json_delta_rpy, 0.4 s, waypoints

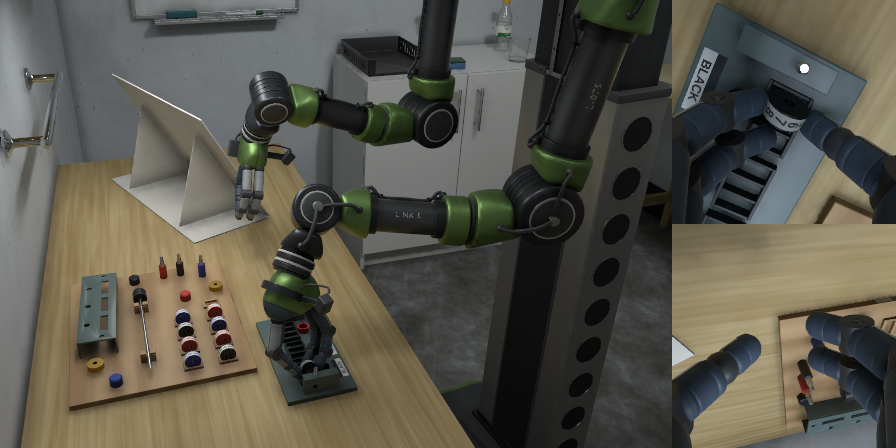R 485 -240 110, 27 18 -95, 3 98 20, 27, tips 0 -23 146, 12 21 146, -12 22 146. L 508 157 36, -9 24 -97, 96 29 -1, 15, tips 0 18 145, 12 -18 146, -12 -11 145. Base. Camera 796 926 710, -36 -81 -47, -92 40 1

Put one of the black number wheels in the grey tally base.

{"right": {"position": {"x": -0.1, "y": 0.0, "z": 0.0}, "grip": 0.22, "thumb": {"thumb_x": 0.0, "thumb_y": -0.3, "thumb_z": 0.1}, "index": {"index_x": 0.0, "index_y": -0.2, "index_z": 0.3}, "middle": {"middle_x": 0.0, "middle_y": -0.3, "middle_z": 0.2}}, "left": {"position": {"x": 0.6, "y": 2.4, "z": 0.6}, "rotation": {"roll": -19.4, "pitch": 1.5, "yaw": -0.2}, "grip": 0.00, "thumb": {"thumb_x": 0.0, "thumb_y": -5.9, "thumb_z": -2.3}, "index": {"index_x": 0.0, "index_y": 8.5, "index_z": -2.8}, "middle": {"middle_x": 0.0, "middle_y": -0.7, "middle_z": -0.4}}}
